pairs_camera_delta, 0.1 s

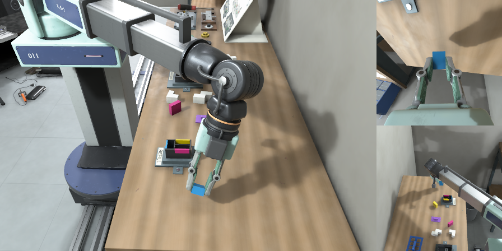R 24 120 579, -27 87 41, 96 29 3, 25. Camera 531, -2 -76 -65

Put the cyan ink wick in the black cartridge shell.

position x=+13 y=-2 z=-1 rotation rx=-14.5 ry=+4.6 rz=+7.2 grip=-1
